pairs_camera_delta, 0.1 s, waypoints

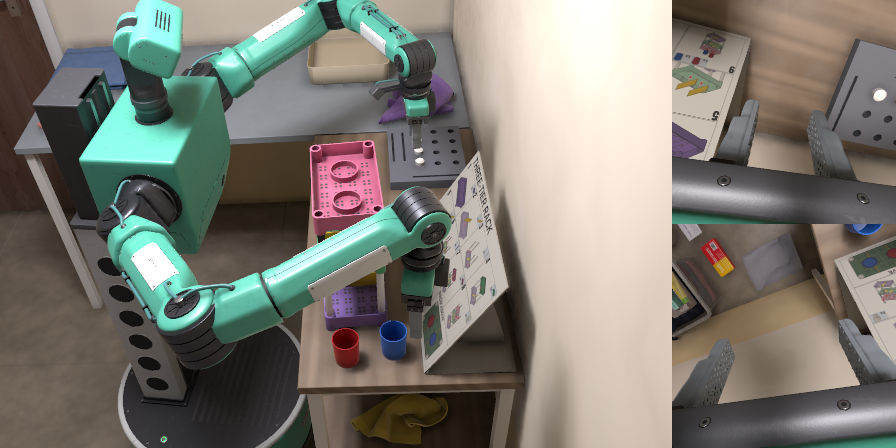R 141 143 1210, 6 74 67, 21 -67 71, 88. L 186 -205 1696, 7 74 67, -5 -67 74, 42. Base. Camera 1269, -7 -74 -67

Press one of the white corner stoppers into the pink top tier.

R: rotation rx=-0.1 ry=+0.0 rz=+0.0 | L: position x=+12 y=-14 z=+54 rotation rx=+0.4 ry=+0.3 rz=+0.1 | base forward=+1 left=+0 turn_left=+0.0
